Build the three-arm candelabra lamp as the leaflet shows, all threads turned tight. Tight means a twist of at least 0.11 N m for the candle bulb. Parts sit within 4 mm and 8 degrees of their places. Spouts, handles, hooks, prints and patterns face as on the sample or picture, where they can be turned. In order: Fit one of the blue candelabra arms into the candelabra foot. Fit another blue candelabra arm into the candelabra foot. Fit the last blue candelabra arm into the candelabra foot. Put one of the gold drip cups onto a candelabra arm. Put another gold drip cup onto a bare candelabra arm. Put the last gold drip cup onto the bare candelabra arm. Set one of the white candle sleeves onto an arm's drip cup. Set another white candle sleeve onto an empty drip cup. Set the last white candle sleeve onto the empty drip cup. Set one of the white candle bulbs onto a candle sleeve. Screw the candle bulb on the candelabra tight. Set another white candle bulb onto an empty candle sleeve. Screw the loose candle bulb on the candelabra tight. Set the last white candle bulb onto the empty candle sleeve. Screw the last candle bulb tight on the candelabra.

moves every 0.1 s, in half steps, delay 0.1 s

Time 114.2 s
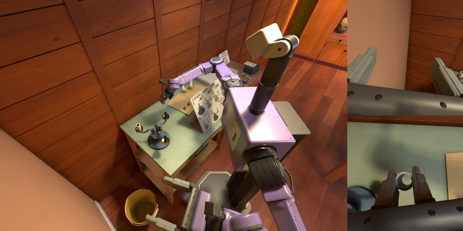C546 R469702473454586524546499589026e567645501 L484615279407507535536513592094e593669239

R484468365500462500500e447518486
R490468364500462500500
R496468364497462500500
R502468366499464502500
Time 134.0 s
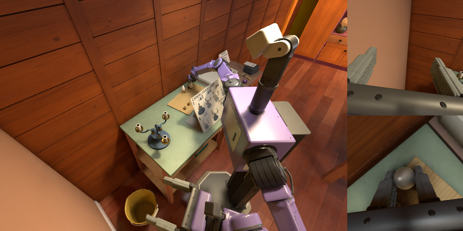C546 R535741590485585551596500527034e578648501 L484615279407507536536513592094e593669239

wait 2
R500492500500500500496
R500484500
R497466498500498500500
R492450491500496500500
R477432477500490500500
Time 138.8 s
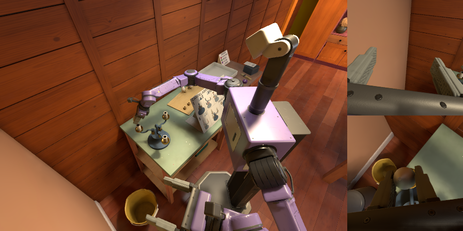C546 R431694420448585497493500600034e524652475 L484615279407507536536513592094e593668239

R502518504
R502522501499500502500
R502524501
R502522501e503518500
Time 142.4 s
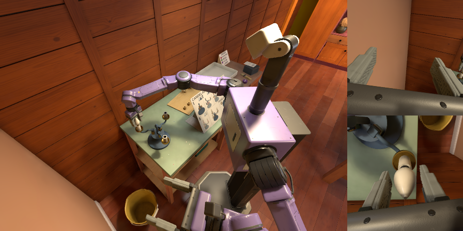C546 R432700420501600500444501417050e510640451 L484615279407507536536513592094e593668239

hold
R500500500500500500500
R500500500500508500481
R500500500500546500500
R500500500500590500500
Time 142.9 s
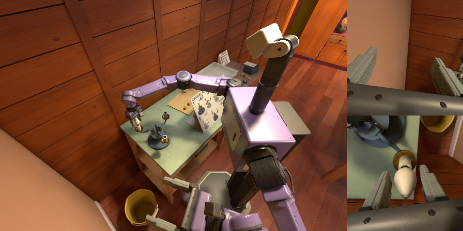C546 R432700420501600500438501422034e510640450 L484615279407507536536513592094e593668239

R500500500503620500500
R500500500503630500500
R500500500503632500500e500514500
R501500498500632500500
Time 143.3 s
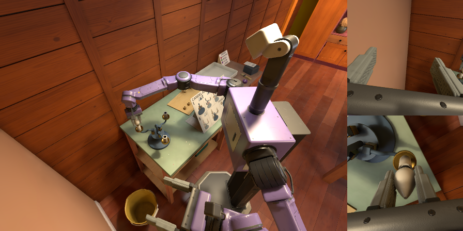C546 R432701420501600500403501478034e510641451 L484615279407507536536513592094e593668239

R501500498500632500500
R501500498500632500500
R501500498501632498500
R503500500501632498500
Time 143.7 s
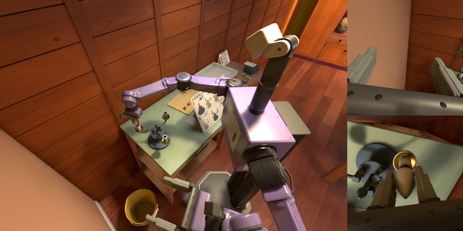C546 R432701420500600500424500565034e510643451 L484615279407507536536513592094e593668239

R503498500500632497500
R503498500500632500500
R501500498500634500500
R500500500500634500500
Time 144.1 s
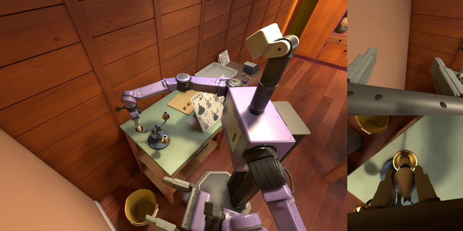C546 R432701420501600500486500599034e510645451 L484615279407507536536513592094e593668239

R500500500500632500500e498516499
R500500500501632498500
R500500500503632500500
R500500500502632501500
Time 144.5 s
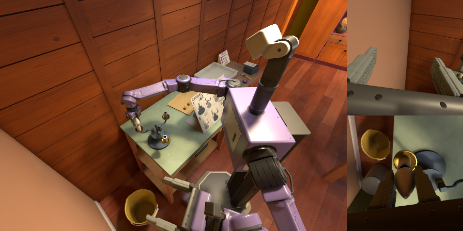C546 R432701420501600500564499577034e510647450 L484615278407507535536513592094e592669239

R500500500502632501500
R500500500502632501500
R498502499502632501500
R497502500502632501500e502520497
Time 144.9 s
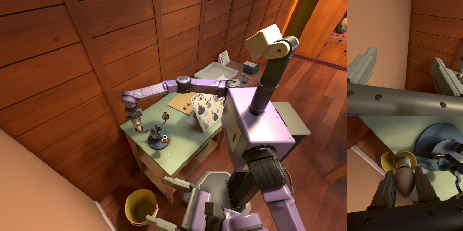C546 R433701420502600500600498504034e510649450 L484615279407507536536513592094e592669239

R497502500500632503500
R497502500503632502500
R499502502503632502500
R500500500502624501500
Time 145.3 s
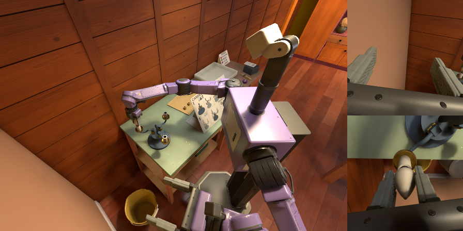C546 R432701420502600500571499429034e510652449 L484615279407507536536513592094e593668239

R500500500502586501500
R500500500500542500500
hold
R500500500500502500500
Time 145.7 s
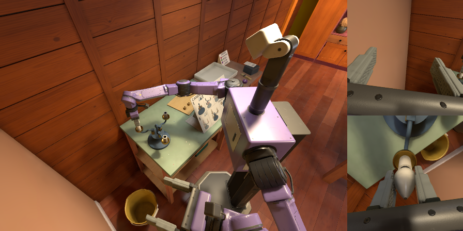C546 R432701420501600500530500405034e510653449 L484615279407507536536513592094e593668239

hold
R500500500500494500510
R500500500500454500500
R500500500498410499500
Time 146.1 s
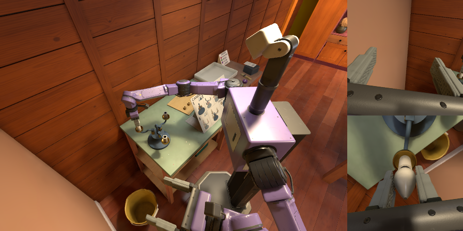C546 R432701420501600500532500405044e510653449 L484615279407507536536513592094e593668239

R500500500497380500500
R500498500497370500500
R500500500499368502500
R500498500499368502500
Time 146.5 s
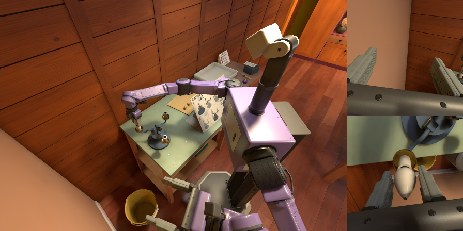C546 R432701420501600500587499451044e510650450 L484615279407507536536513592094e593668239

R500500500500368500500
R500500500500368500500e500494500
R500500500498368499500
R500500500497368500500
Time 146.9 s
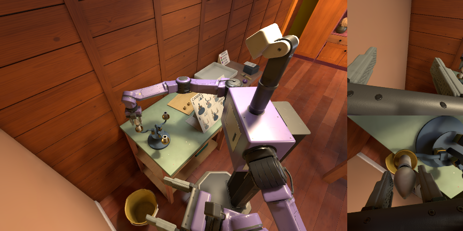C546 R432701420501600500591499541044e510649450 L484615278407507536536513592094e593668239

R499500502497368500500
R500500503497368500500
R502498501499368502500
R500498500499368502500
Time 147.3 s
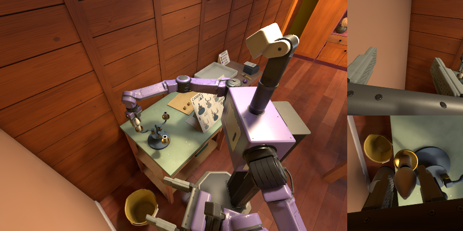C546 R432701420501600500541500591044e510646451 L484615279407507536536513592094e593668239

R500500500500368500500
R500500500498368499500
R500500500498368499500
R500500500497368500500
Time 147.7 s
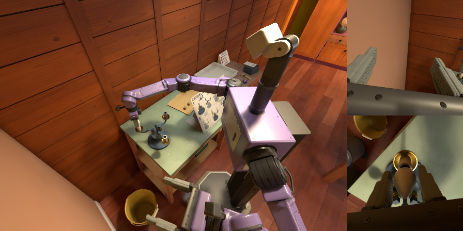C546 R432701420501600500461500592044e510644451 L484615279407507535536513592094e593668239

R500498500497368500500
R502500501497376500500e499496502
R500500500500414500500
R500500500500458500500
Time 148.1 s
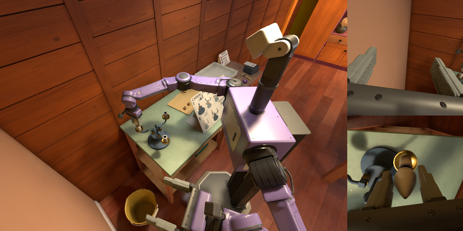C546 R432701420501600500407501536044e510643451 L484615279407507536536513592094e593668239

R500500500500488500500
hold
hold
R500500500500546500487
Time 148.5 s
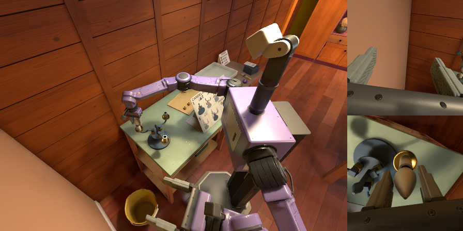C546 R432701420501600500403501526044e510643451 L484615278407507536536513592094e593668239

R500500500502592501500
R500500500503624500500
R500500500503632500500
R500500500500632500500
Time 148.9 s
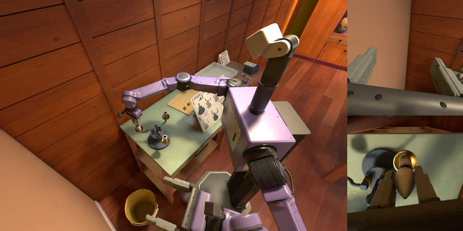C546 R432701420501600500431501572034e510644450 L484615279407507536536513592094e593668239

R500500500500632500500e502516501
R500500500500632500500
R500500500503634500500
R500500500503632500500
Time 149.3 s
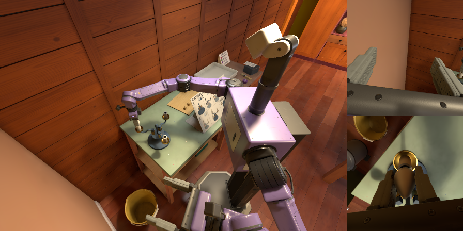C546 R432701420501600500507500600034e510646451 L484615279407507536536513592094e593668239

R500500500503632500500
R500500500500632500500
R500500500500632500500
R500500500502632501500
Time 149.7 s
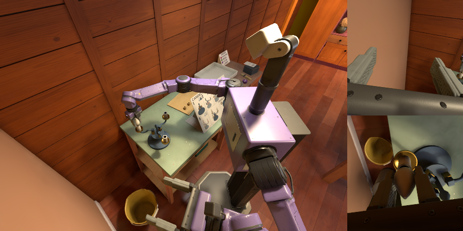C546 R432701420501600500579499562034e510648450 L484615279407507536536513592094e593668239

R500500500503632500500e502516497
R500500500502632501500
R500500500502632501500
R500500500502632501500
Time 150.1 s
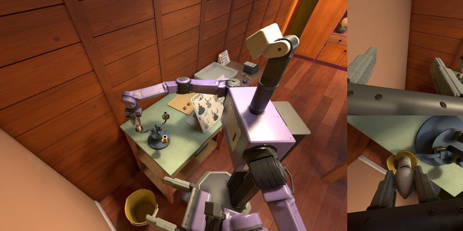C546 R432701420502600500599498484034e510650450 L484615278407507536536513592094e593668239

R500500500502632501500
R498500499502632501500
R498500499502626501500
R500500500500588500500
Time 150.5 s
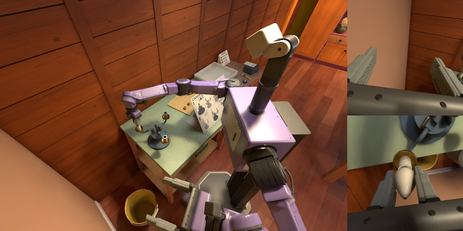C546 R432701420501600500555499416034e510653449 L484615279407507536536513592094e593668239

R500500500
hold
hold
R500500500500500500500
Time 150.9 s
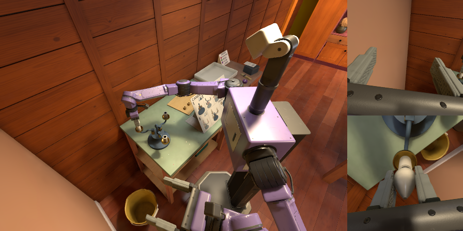C546 R432701420502600500529499404034e510653449 L484615279407507536536513592094e593668239

R500500500500492500510
R500500500500454500500
R500500500497410500500
R500498500497380500500
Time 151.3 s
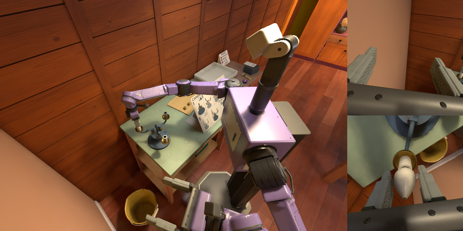C546 R432702420501600500552499415044e510652449 L484615278407507536536513592094e593668239

R500498500497370500500
R500500500499368502500e498490503
R500500500500368500500
R500500500500368500500
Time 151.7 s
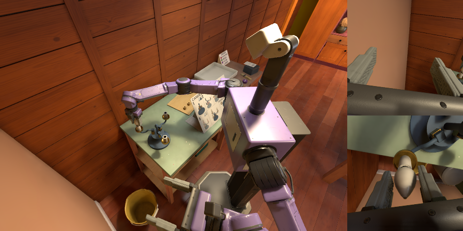C546 R432701420501600500598499480044e510650450 L484615279407507535536513592094e593669239

R500500500498368499500
R500500500497368500500
R502500501497368500500
R502498501497368500500
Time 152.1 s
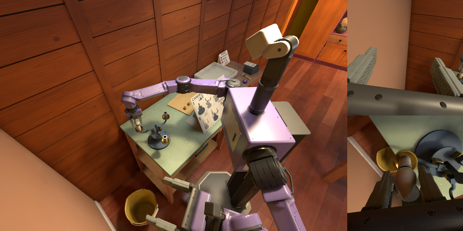C546 R432702420501600500581499559044e510647450 L484615278407507536536513592094e592669239

R500498500497368500500
R500500500497368500500e502498501
R500500500499368502500
R500500500499368502500
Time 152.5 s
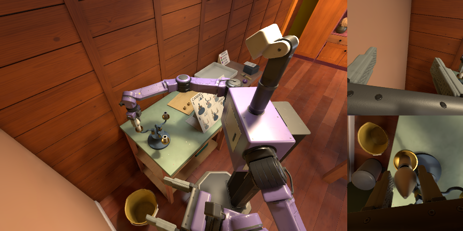C546 R432701420501600500511500599044e510646451 L484615278407507536536513592094e593668239

R499500502499368502500
R500498500498368499500
R500500500498376499500
R500500500500414500500
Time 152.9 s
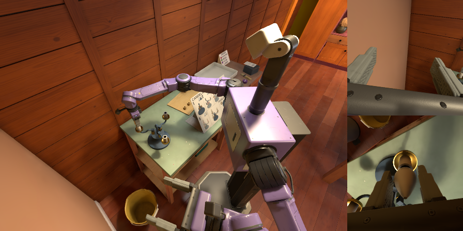C546 R432701420501600500429501571044e510644450 L484615279407507536536513592094e593668239

R500500500500458500500
hold
hold
hold
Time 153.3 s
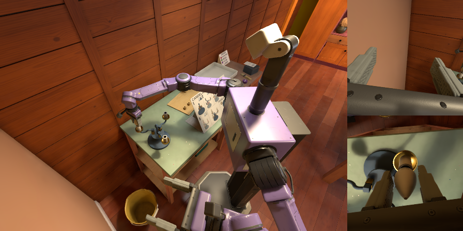C546 R432701420501600500422501563044e510643450 L484615279407507536536513592094e593668239

R500500500500546500486
R500500500500592500500
R500500500502624501500
R502500501502630501500
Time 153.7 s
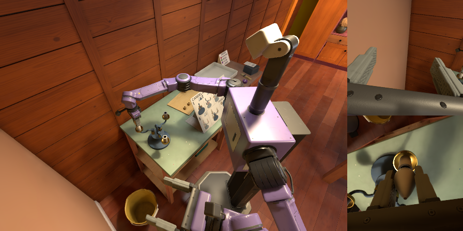C546 R432701420501600500457500590034e510644450 L484615279407507536536513592094e593668239

R502500501502632501500
R500500500500632500500e498516499
R500502500501632498500
R500502500501632498500
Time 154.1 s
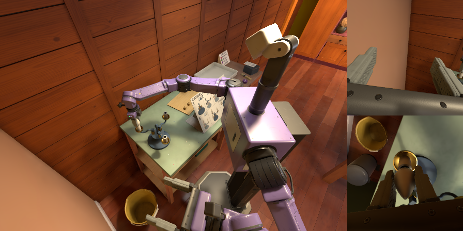C546 R432702420501600500537499593034e510647450 L484615279407507536536513592094e592669239

R500500500503634500500
R501500498502634501500
R501500498502632501500
R500500500502632501500
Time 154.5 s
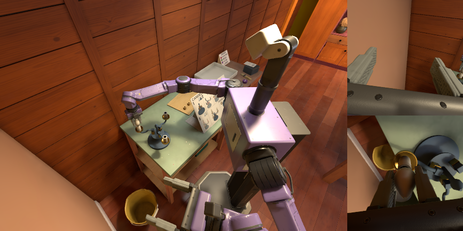C546 R432702420501600500594499535034e510648450 L484615279407507536536513592094e592669239

R500502500502632501500
R500502500502630501500e500520497
R499502502502616501500
R497502500500600500500
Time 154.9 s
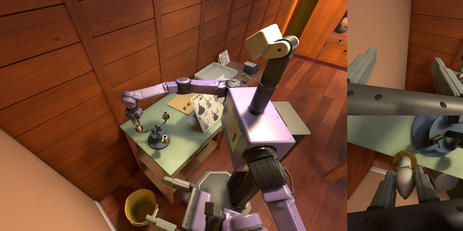C546 R432702420502600500590499457034e510651450 L484615278407507536536513592094e593668239

R498500499500574500500
R498500499500550500500
R500500497500528500500
hold
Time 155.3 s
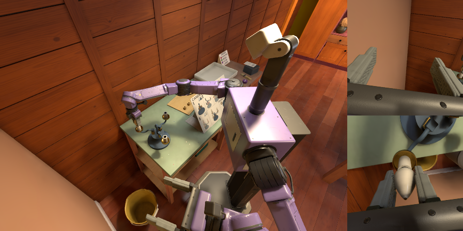C546 R432702420502600500569499428034e510652449 L484615279407507536536513592094e593669239

hold
R501500498
hold
R501500498500500500514
hold
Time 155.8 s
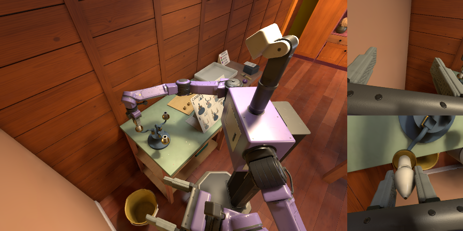C546 R432702420502600500568499427034e510652449 L484615279407507536536513592094e593669239

hold
hold
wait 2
R500494500
R502486501
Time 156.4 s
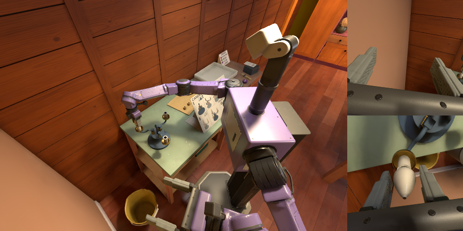C546 R432702420502600500568499427048e510652449 L484615279407507535536513592094e593669239

R503472505
R509460515502498501500
R521456535503492502500
R538462555506488502500
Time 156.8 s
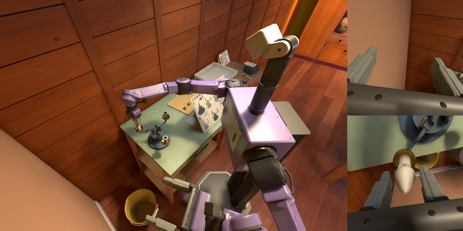C546 R433696421501600501569500427048e511649453 L484615278407507536536513592094e593669239

R553478581507484501500
R565494598509480502500
R571508607510478500500
R574516610510476500500
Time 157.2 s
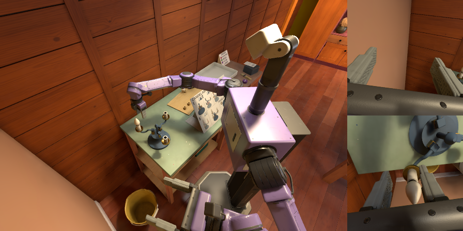C546 R443693436499600506576505435048e520649471 L484615279407507536536513592094e593669239

R575520611511476499500
R575522611513478500500
R575522611513478500500
R574522610511478499500
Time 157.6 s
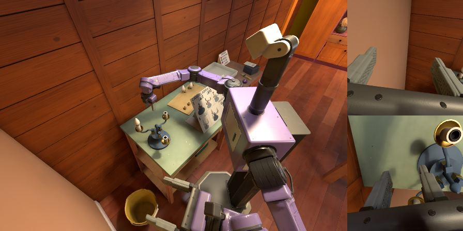C546 R456696456497599513584510447048e535649487 L484615279407507536536513592094e593669239

R574524610511478499500
R574522610511478499500
R574522610511478499500
R575522608512478497500
